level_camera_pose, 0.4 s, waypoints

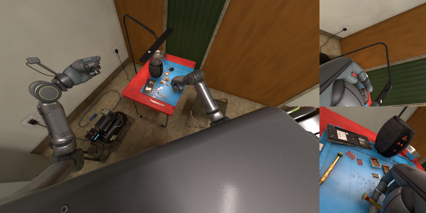R 125 655 549, 0 100 0, -59 0 81, 0, tips 20 42 128, 22 66 129, 8 54 74, -12 51 66, -26 49 61. L -271 305 448, 90 -12 43, 36 -37 -86, 12, tips 21 -35 128, 21 -77 129, 8 -52 88, -12 -48 79, -26 -46 71. Camera 654, 0 85 52, 100 0 0
R531664387500600500441500581000t500500500i500500500m500500500r500500500l500500500 L432576362590488543536463414012t500500500i500500500m500500500r500500500l500500500

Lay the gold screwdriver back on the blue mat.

R531664387500600500441500581013t501492500i499511500m500498511r500497508l500497506 Lt500501500
